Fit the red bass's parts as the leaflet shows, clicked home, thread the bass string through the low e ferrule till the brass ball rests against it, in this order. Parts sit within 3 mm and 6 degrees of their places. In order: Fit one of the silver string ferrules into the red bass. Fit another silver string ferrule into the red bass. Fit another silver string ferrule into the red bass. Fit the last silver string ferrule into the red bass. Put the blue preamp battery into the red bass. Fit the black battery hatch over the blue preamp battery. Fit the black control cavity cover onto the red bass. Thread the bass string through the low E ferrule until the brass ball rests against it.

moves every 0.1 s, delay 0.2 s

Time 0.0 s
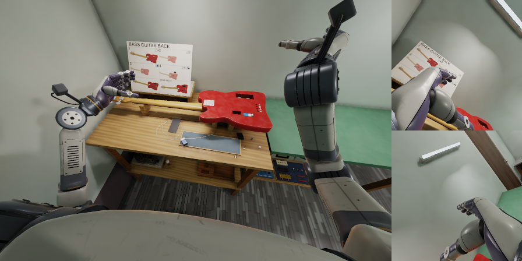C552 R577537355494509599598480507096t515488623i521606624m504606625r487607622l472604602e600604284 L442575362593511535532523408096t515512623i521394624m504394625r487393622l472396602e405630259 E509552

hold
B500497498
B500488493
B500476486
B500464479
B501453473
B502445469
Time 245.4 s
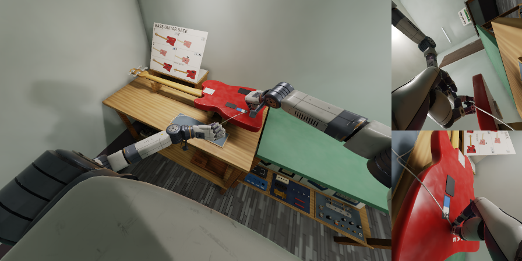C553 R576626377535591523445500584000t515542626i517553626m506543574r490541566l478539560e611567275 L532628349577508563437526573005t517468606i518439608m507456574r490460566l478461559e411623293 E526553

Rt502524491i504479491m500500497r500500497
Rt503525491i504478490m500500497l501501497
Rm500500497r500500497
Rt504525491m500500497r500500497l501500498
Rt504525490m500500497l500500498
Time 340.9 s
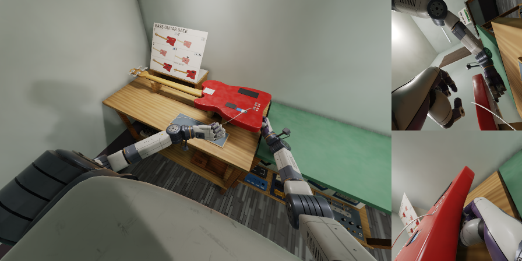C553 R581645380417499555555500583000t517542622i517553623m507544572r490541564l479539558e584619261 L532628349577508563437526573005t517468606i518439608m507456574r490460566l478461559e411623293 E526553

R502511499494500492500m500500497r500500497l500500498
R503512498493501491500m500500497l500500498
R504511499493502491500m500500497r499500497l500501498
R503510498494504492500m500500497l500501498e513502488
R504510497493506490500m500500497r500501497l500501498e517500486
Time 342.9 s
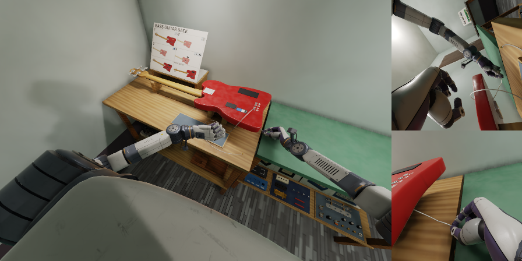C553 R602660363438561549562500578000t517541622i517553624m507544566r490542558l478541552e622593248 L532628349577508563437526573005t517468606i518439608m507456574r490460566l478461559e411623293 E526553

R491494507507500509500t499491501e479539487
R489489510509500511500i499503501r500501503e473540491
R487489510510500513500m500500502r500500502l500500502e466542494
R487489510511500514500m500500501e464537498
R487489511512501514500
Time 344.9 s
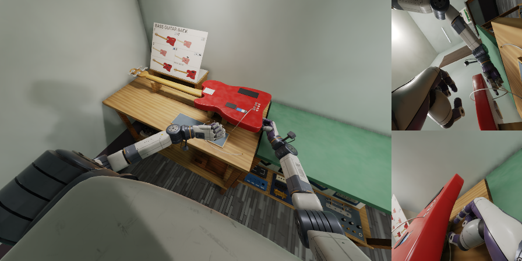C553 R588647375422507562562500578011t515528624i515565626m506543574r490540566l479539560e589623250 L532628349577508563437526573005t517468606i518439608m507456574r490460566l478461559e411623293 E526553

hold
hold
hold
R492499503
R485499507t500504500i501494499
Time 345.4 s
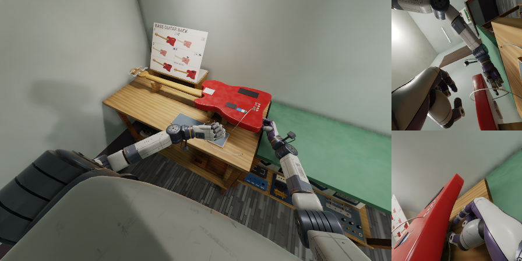C553 R588647375422507562562500578011t515528624i515565626m506543574r490540566l479539560e589623250 L532628349577508563437526573005t517468606i518439608m507456574r490460566l478461559e411623293 E526553

R480498510500500499500
R482498509t500504500i501496500
R488498506t500501500i500499500
Rt500506498i501493498m500500499r500500499l500501499
Rt500502499i500496499m500501500r499500500
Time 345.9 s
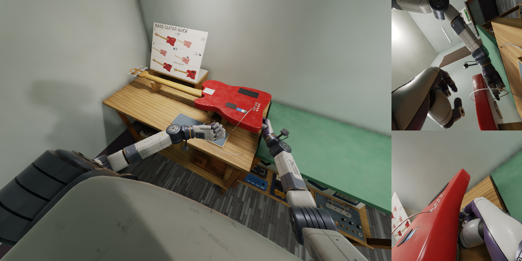C553 R581646378422507562562500578004t515532624i516560625m506543574r490540566l479539560e586624252 L532628349577508563437526573005t517468606i518439608m507456574r490460566l478461559e411623293 E526553

R500500500t500507498i501492498m500500497r500500498l500501498
Rt501511497i502490496m500500497r500500497l501500497
Rt501513496i502488495m500500497l501500497
Rt501505499i501496499m500500497r500500497
R500500500499500500500t501501500i500499500m500500497r500500497l500500498
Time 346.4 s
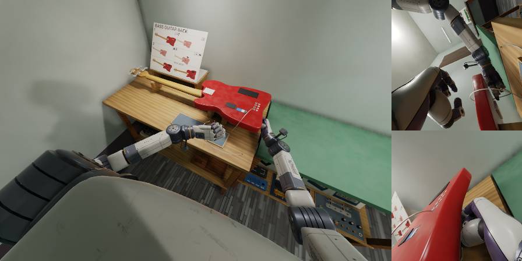C553 R581646378422507562562500578000t515541622i517551623m506544571r490540563l479540556e586624252 L532628349577508563437526573005t517468606i518439608m507456574r490460566l478461559e411623293 E526553

R501503500498500497500i500498500m500500497l500500498
R503507501496500494500t500502499i500497499m500500497r500500497l500501498
R504511501493500491500t500503499m500500497l500501498
R506515500490500489500i501496498m500500497r500501497l500501498
R508515498489500487500t500504499i501496499m500500497l500501498e529484498
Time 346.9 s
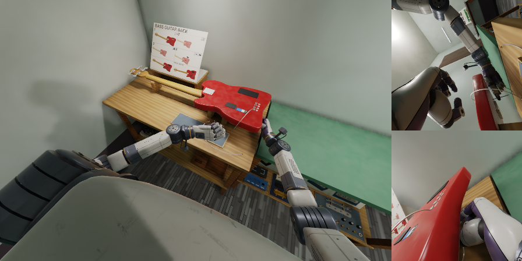C553 R582649379423516561562500578000t516540622i517552624m506544566r490540559l479541553e588623253 L532628349577508563437526573005t517468606i518439608m507456574r490460566l478461559e411623293 E526553

R510515496489500486500i501495499e533480498
R511515493489500486500t500505499m500501498r500501499l500501499e537474499
R512514491489500486500t499506498i500494498e539467502
R517511487490500487500t500508498i501493497r499501499
R522509483491500488500t500510497i502491496r499501499
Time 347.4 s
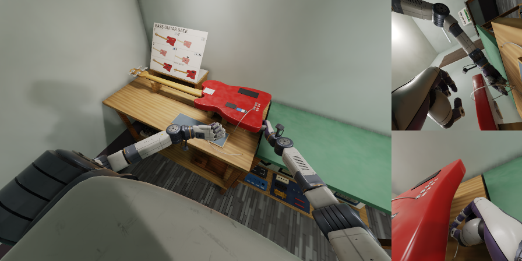C553 R586657376430544556562500578000t517540623i517551624m506545563r490541557l478542551e604612252 L532628349577508563437526573005t517468606i518439608m507456574r490460566l478461559e411623293 E526553

R527508478492500491500t500511496i502490495r500502499
R528504477494500494500t500513495i502487494
R526503478495500496500t500514495i502486494r500501500
R522501482496499496500t500514494
R514501488t499509496i501491496m500500502r500499502l501499501
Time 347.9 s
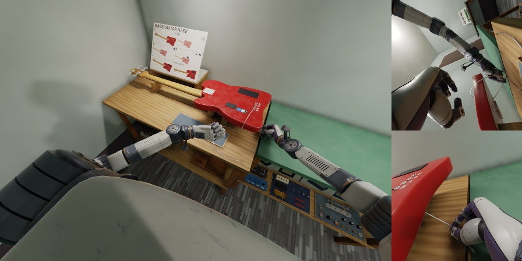C553 R599659366438559551563500578000t517541623i517551624m506545563r490543556l478542551e620594251 L532628349577508563437526573005t517468606i518439608m507456574r490460566l478461559e411623293 E526553

Rt498500499i499500499m500499506r500499504l501497503
Rt499494501i498508501m500498509r500497507l500498505
Rt499493502i498508502m500499505r500498507l500499504
Rm500500502r500499505
R498500501t500492501i499508500m500500502l500500502
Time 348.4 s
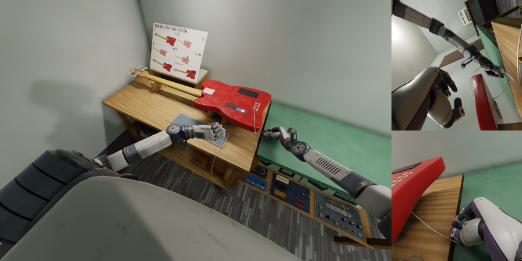C553 R602660363438562549562500578000t515537624i516557625m506543571r490540563l478540556e622592248 L532628349577508563437526573005t517468606i518439608m507456574r490460566l478461559e411623293 E526553

R495498503502500503500r500500502
R493495505505500506500m500500502l500500502
R492493507507500509500m500500502
R490490509509500511500
R488489510511500513500l501500501
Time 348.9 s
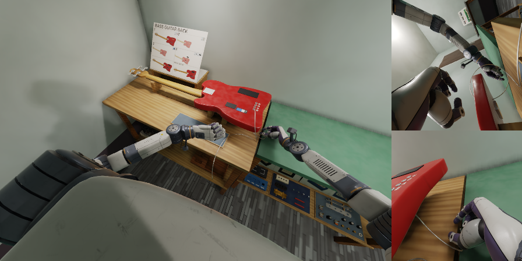C553 R600658365434555552562500578010t515529625i516565625m506543573r490540566l478540558e618602245 L532628349577508563437526573005t517468606i518439608m507456574r490460566l478461559e411623293 E526553

R487490510511501514500
R488489510511501514500
R487488511511501514500
R487489511511500514500l500499500
R487490510511500513500
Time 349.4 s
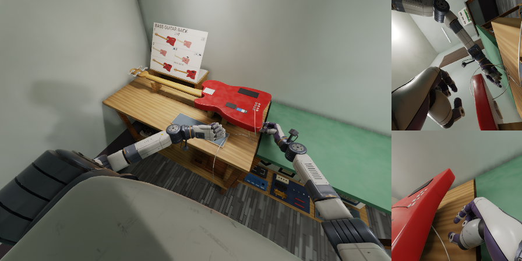C553 R593651371425529560562500578010t515529625i516565625m506543574r490540566l479540559e601619245 L532628349577508563437526573005t517468606i518439608m507456574r490460566l478461559e411623293 E526553

R489492509509500511500
R492494506507501508500
R496495504
R498498501
hold
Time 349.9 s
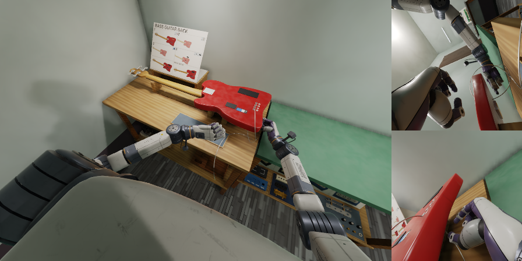C553 R589647374422508562563500578010t515529625i516565625m506543574r490540566l479539559e589624250 L532628349577508563437526573005t517468606i518439608m507456574r490460566l478461559e411623293 E526553

hold
hold
hold
hold
hold
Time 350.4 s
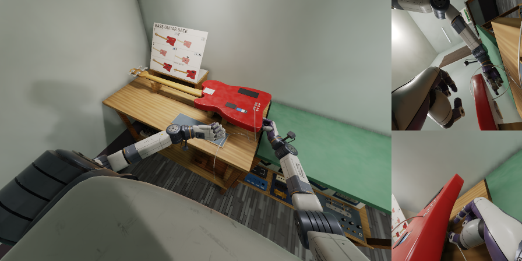C553 R588647375422508563563500578010t515529625i516565625m506543574r490540566l479539559e589624250 L532628349577508563437526573005t517468606i518439608m507456574r490460566l478461559e411623293 E526553

hold
hold
hold
hold
hold
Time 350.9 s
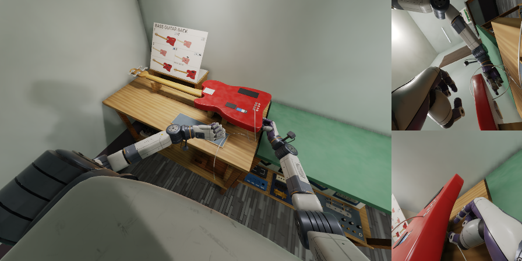C553 R588647375422508563563500578010t515529625i516565625m506543574r490540566l479539559e589624250 L532628349577508563437526573005t517468606i518439608m507456574r490460566l478461559e411623293 E526553

hold
hold
hold
hold
hold
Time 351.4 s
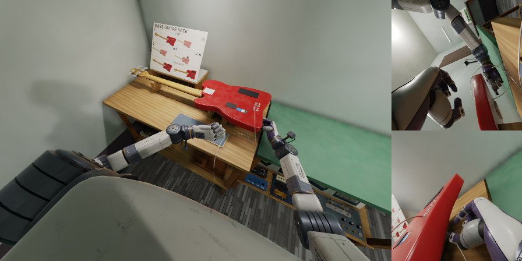C553 R588647375422508563563500578010t515529625i516565625m506543574r490540566l479539559e589624250 L532628349577508563437526573005t517468606i518439608m507456574r490460566l478461559e411623293 E526553

R499500501
R493499503e500498503
R486498506500500501500t500505500i500496500e497499504
R482498508e494500505
R482498508i500496500
